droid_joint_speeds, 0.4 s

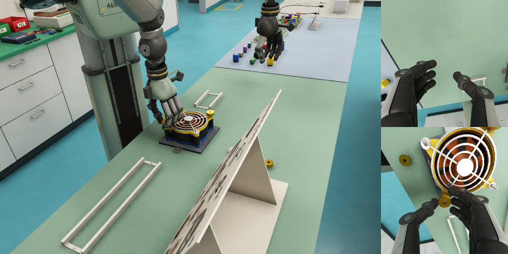R joints 115 5 -134 127 -43 -4 -171, 354 -54 81, 3 0 -100, 97 23 3, 23, tips 0 -21 145, 23 16 146, 0 20 147, -23 17 146. L joints 124 81 -127 128 -83 2 -128, 370 395 162, 0 -1 -100, 11 -99 1, 35, tips 0 27 145, 23 -25 147, 0 -25 146, -23 -25 146. Torso joints 758. Base. Camera 1059 -462 573, -68 49 -54, 62 78 -8

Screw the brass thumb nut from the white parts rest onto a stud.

[0.00, 0.00, 0.01, 0.00, -0.01, 0.01, 0.02, 0.96, 0.000, 0.051, -0.022, 0.000, -0.026, -0.008, 0.000, -0.030, -0.008, 0.000, -0.023, -0.008, 0.00, 0.00, 0.00, 0.00, 0.00, 0.00, 0.00, 0.72, 0.000, 0.000, 0.000, 0.000, 0.000, 0.000, 0.000, 0.000, 0.000, 0.000, 0.000, 0.000, 0.000, 0.000, 0.000, 0.000]
